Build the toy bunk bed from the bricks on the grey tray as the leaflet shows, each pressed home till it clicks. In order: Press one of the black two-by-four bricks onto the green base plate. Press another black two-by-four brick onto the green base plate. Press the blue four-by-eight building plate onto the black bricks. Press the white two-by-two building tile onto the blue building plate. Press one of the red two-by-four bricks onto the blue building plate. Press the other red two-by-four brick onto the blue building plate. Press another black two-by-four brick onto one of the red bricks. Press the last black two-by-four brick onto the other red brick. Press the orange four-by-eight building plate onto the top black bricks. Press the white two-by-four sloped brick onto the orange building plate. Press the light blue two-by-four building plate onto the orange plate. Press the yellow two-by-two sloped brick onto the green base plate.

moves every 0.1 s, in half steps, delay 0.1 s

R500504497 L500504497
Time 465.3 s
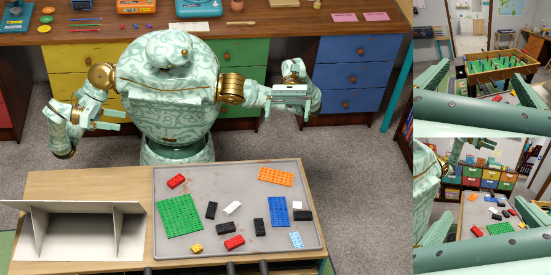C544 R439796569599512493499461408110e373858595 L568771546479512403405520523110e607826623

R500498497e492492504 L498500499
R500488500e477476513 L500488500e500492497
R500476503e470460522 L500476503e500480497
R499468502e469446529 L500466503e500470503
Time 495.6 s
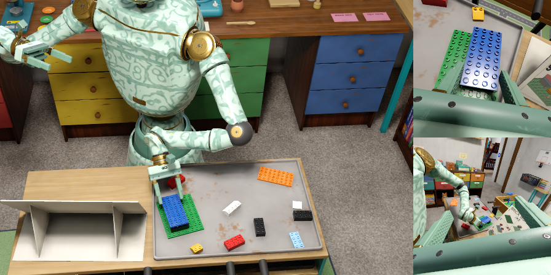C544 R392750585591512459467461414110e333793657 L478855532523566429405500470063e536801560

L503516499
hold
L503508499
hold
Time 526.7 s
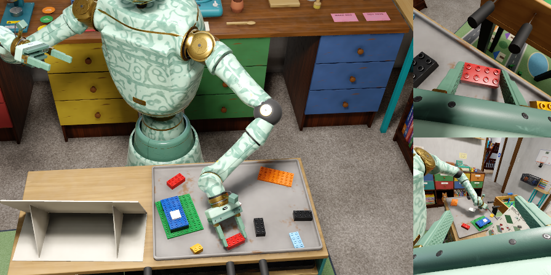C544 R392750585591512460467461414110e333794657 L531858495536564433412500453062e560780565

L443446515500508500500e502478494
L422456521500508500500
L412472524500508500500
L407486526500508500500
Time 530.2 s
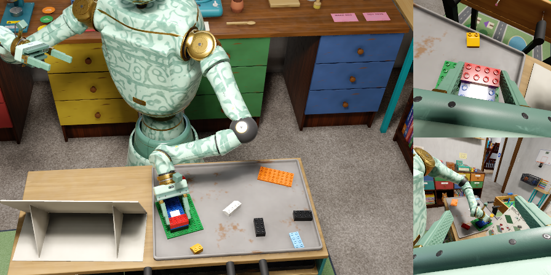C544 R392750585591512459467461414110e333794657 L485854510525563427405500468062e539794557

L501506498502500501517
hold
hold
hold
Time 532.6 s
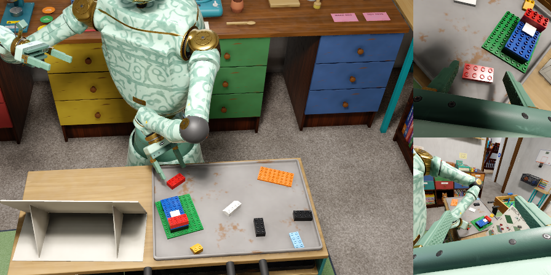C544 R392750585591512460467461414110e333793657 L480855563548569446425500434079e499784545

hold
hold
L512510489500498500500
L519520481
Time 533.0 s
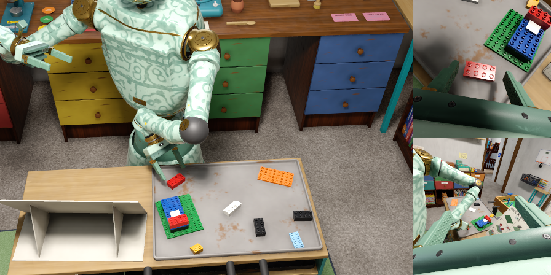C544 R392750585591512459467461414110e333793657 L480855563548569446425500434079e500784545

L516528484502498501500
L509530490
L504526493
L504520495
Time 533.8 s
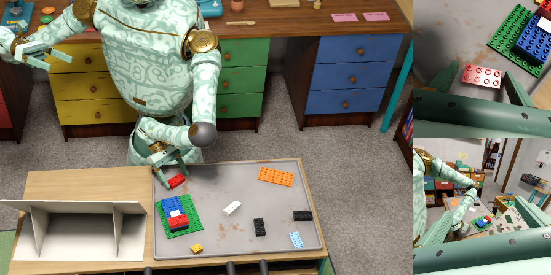C544 R392750585591512459467461414110e333793657 L483862561549570447426500433079e506790547

L501502496500500500460
L501502496500500500460
L501502498500500500460
L501504498500500500490
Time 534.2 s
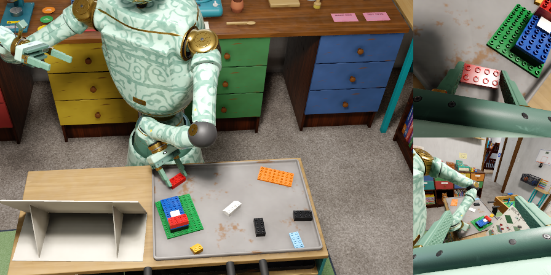C544 R392750585591512459467461414110e333793657 L483862561549570447426500433062e506790547

L499500496500500500490
L500480494500504500490
L498458487500508500500e492464485
L494444460500518500500
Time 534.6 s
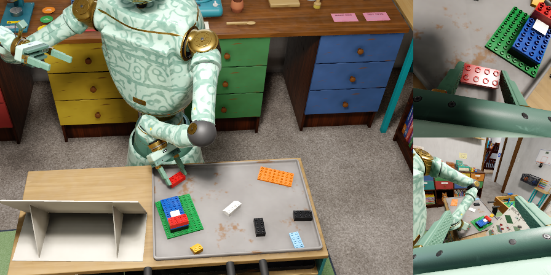C544 R392750585591512460467461414110e333793657 L483857560547570445424500435062e506786545

L488442427500528500500
L486460403500532500500e566474497
L486482396500532500500e569494508
L486498409498532499500
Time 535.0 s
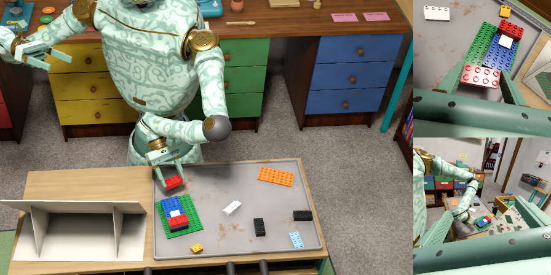C544 R392750585591512459467461414110e333794657 L479848542534570437412501453062e521781545

L491510432497528501500
L494520460499520502500
L497524482500512500500
L500518494500506500500
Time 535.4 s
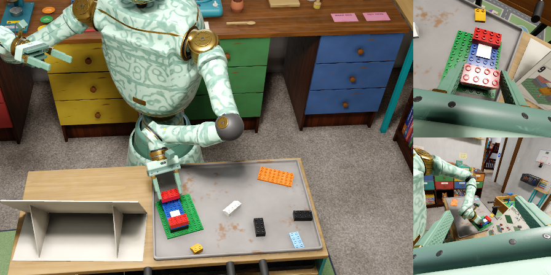C544 R392750585591512459467461414110e333793657 L477851533523570432405500467062e527781546

hold
hold
hold
L503508497
L506514496
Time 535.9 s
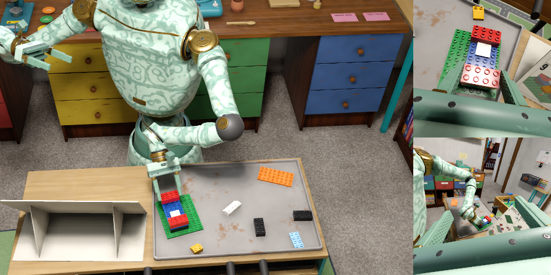C544 R392750585591512459467461414110e333793657 L477851533523570432405500468062e527782547

L506514496
L503512497
hold
hold
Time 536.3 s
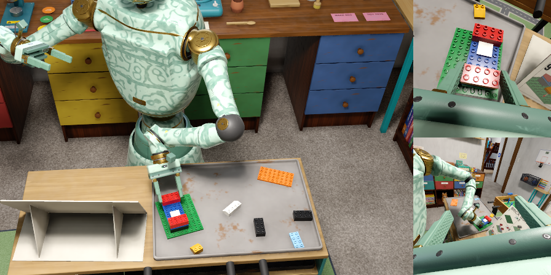C544 R392750585591512459467461414110e333793657 L478853533523570432405500468062e527782547

hold
L501512496
L502520494
L502526492504500501500
L502530492
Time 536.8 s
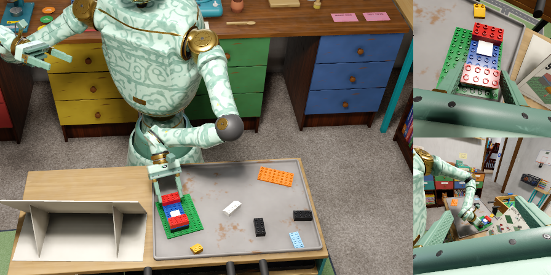C544 R392750585591512459467461414110e333793657 L478854533523569431405500468062e527783547

L502526492
L502524492
L502516494504500501500
L501506496502500501500
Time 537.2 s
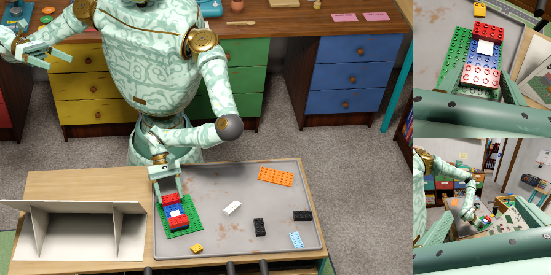C544 R392750585591512459467461414110e333794657 L478854533523569431405500468062e527783547

L501504496
hold
hold
hold
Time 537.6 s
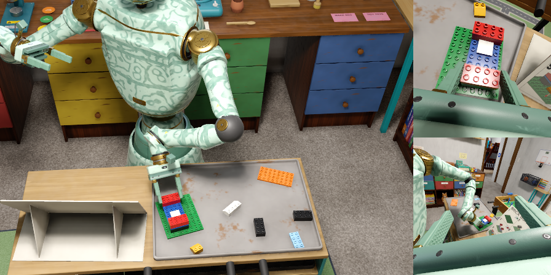C544 R392750585591512459467461414110e333794657 L478854533523569432405500468062e527783547

L501504496502500501517
hold
hold
L501502496
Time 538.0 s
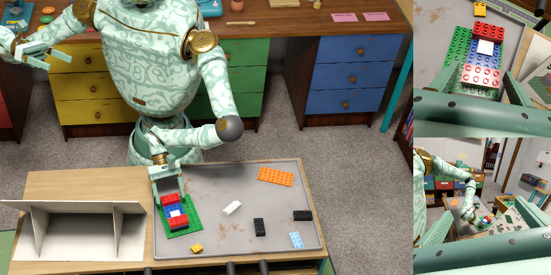C544 R392750585591512459467461414110e333793657 L478855533523570432405500468079e527783547

L501498498500500500500
L501484498
L503470497500496500500
L513472494500484500500
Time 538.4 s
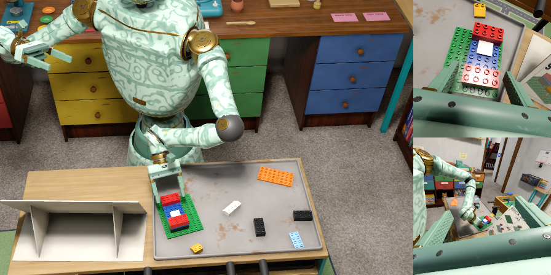C544 R392750585591512459467461414110e333793657 L478852533523570432405500468079e528781547

L524484491500472500500
L538492487498466499500
L554494484499464497500
L566494479501466498500
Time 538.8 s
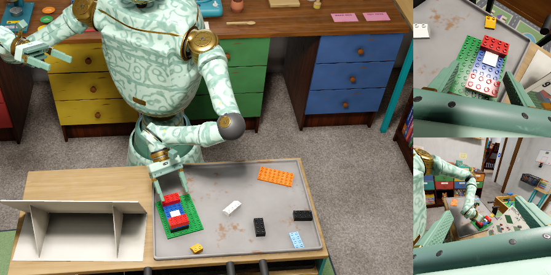C544 R392750585591512459467461414110e333793657 L484847531537569438414500448079e529780547

L578496475500466500500
L587500472498464499500
L592500469499464497500
L597502469501466498500
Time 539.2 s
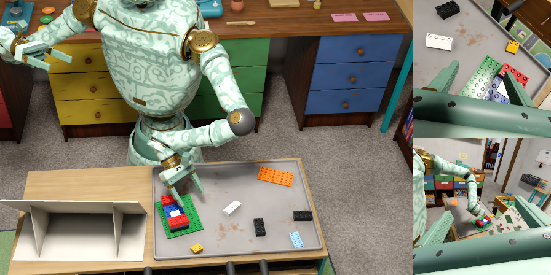C544 R392750585591512459467461414110e333793657 L502846526553568449431500428079e539776549

L599504469500466500500
L600506470499466497500
L599506469499466497500
L596510470500466500500
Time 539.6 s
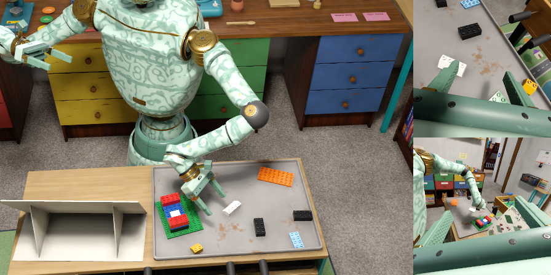C544 R392750585591512459467461414110e333794657 L523846519565567464452500412079e549773554

L593512474500466500500
L584514475499466497500
L575516478499466497500e499496497
L563520483501466498500
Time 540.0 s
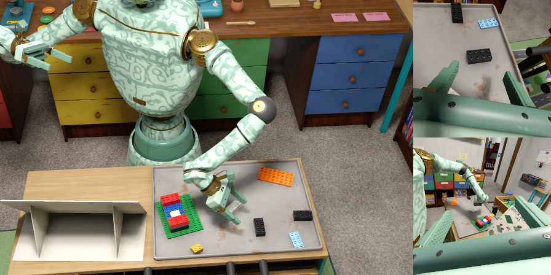C544 R392750585591512459467461414110e333794657 L542849514573566483477500403079e552772556

L551522485500466500500
L535522490500470500500
L523520495501476498500
L509518497500482500500
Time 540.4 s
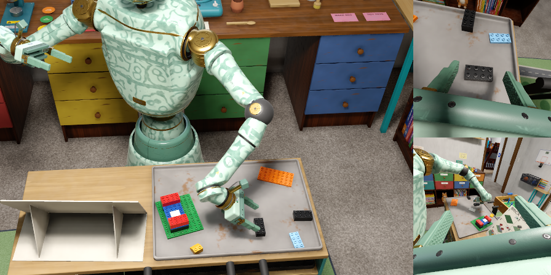C544 R392750585591512459467461414110e333794657 L552852511575566501501500400079e548775554

L503518499500488500500
L501512498
hold
hold
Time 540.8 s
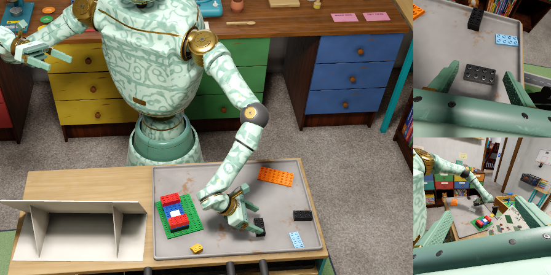C544 R392750585591512459467461414110e333794657 L552855512575565506508500400079e546776553

hold
L509514497
L518526497500502500500
L516532497
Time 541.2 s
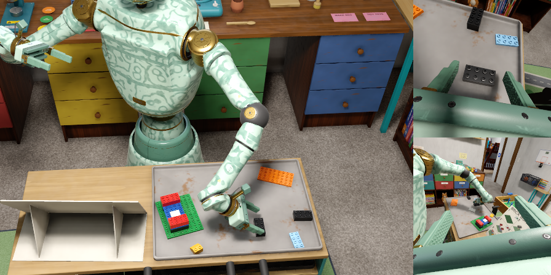C544 R392750585591512459467461414110e333794657 L554857512575565506508500400079e546777554

L509532497
L503526497
L503520499
L501512498
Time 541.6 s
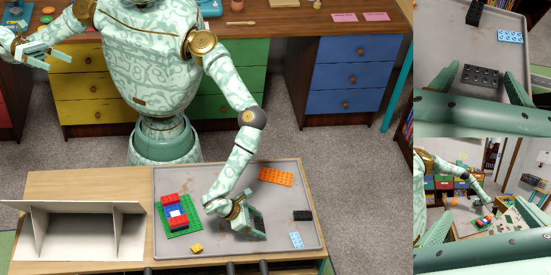C544 R392750585591512459467461414110e333794657 L555862512576565506507500400079e545780553

hold
hold
L501504496500500500460
L501504496500500500460
L501504496500500500460
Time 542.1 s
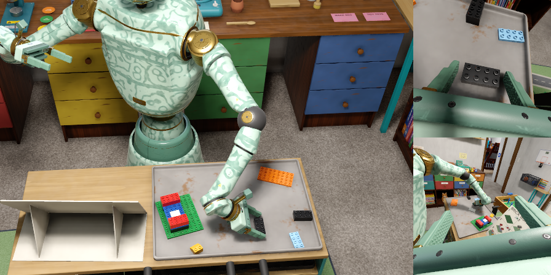C544 R392750585591512459467461414110e333794657 L555862512576565505507500400063e545780553

L501504496500500500490
L501502496500500500490
L501486496500504500490
L497470495500510500500
L487458494500522500500
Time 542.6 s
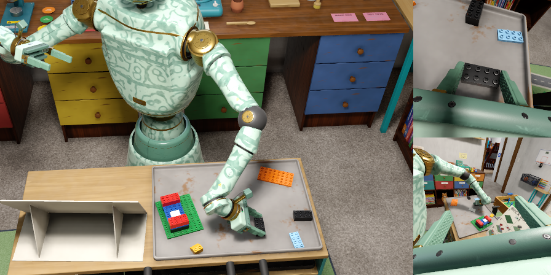C544 R392750585591512460467461414110e333794657 L555860511576565503505500400062e547778554

L475454492503532499500
L461458491503536499500
L446464491500536500500
L431470492500538500500
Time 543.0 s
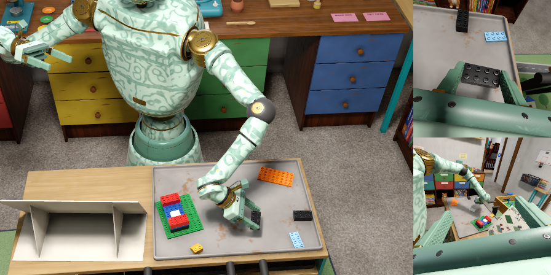C544 R392750585591512460467461414110e333794657 L548850511574565485481500402062e553772557

L420474493501538498500
L410480493501538498500
L407486495502536501500e471496480
L403490495502536501500e464498476
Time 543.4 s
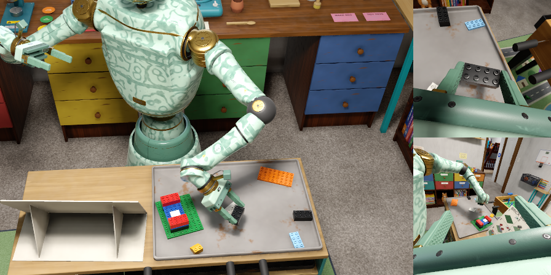C544 R392750585591512460467461414110e333793657 L529844510567565465453500411062e549772554

L401494495500538500500e459504476
L404500496500538500500
L404502496500538500500
L413504497500536500500
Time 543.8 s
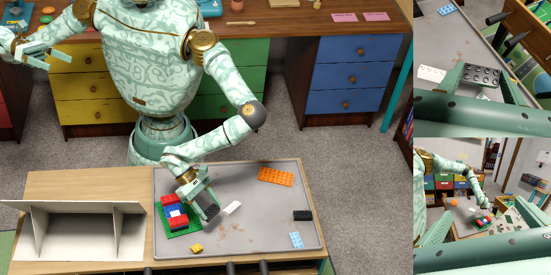C544 R392750585591512460467461414110e333793657 L508842511555565447430500428062e541773550

L419508497500538500500
L430512496502538501500
L443512494502536501500
L459512495499534502500
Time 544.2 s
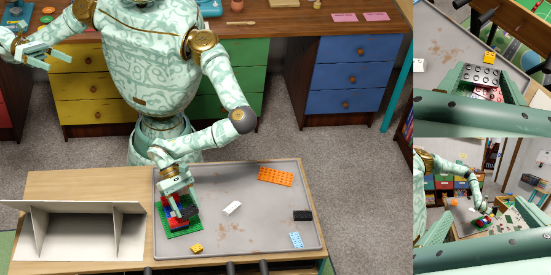C544 R392750585591512460467461414110e333793657 L491843511538565434413501451062e535776548

L476514496499528502500
L490518497500520500500
L499520497502510501500
L501514496502504501500
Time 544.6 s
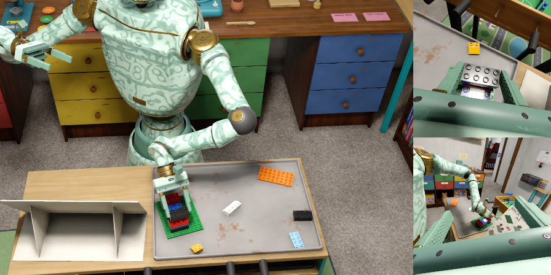C544 R392750585591512459467461414110e333793657 L486845511525565428405500467062e537776548

L501508496
hold
hold
L499508496
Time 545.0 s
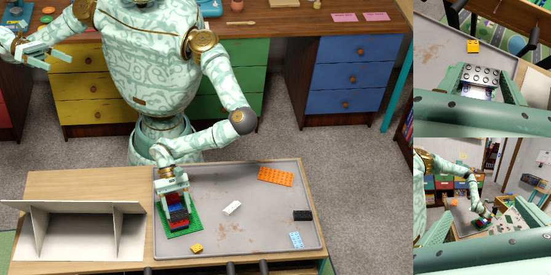C544 R392750585591512459467461414110e333793657 L486847511524566428405500468062e537777549

L499514496497500501500
L499514496
L501512496
hold
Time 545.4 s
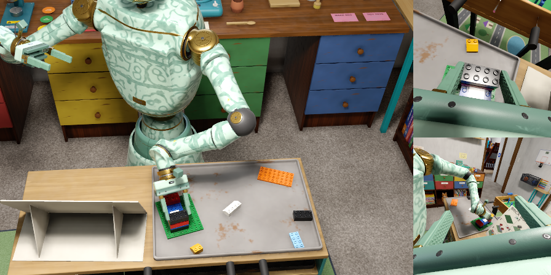C544 R392750585591512459467461414110e333793657 L485848510524565428405500468062e536778548

hold
hold
L501514496
L502520494502500501500
L502526492504500501500
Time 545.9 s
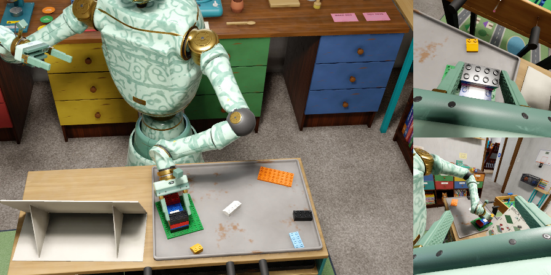C544 R392750585591512460467461414110e334793657 L485849510524564427405499468062e536778549

L504532493
hold
hold
L504516495
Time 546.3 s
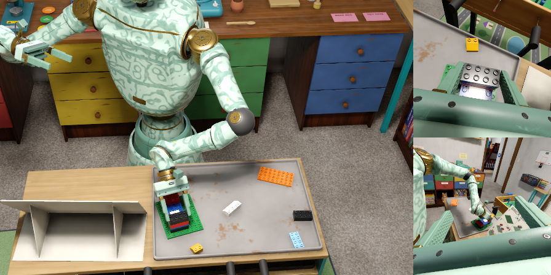C544 R392750586591512459467461414110e334793657 L485849510524564427405500468062e535779549

L501508496502500501500e495494496
L501506498
hold
hold
